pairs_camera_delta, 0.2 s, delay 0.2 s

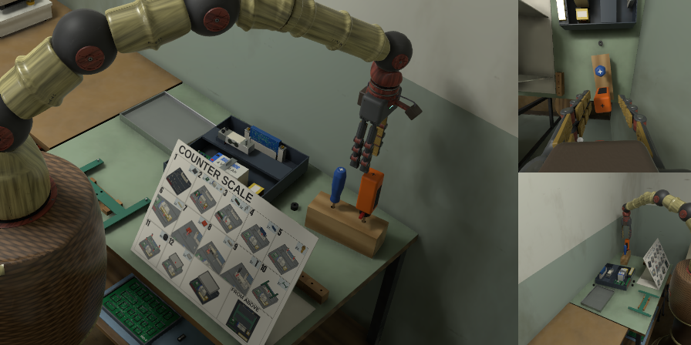R 250 -41 1745, -8 75 66, 59 -50 64, 58. Base. Camera 1367, 8 -75 -66

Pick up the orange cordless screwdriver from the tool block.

position x=+20 y=+11 z=-11 rotation rx=+0.5 ry=-3.0 rz=-3.4 grip=+1 | base forward=+0 left=+0 turn_left=+0.0
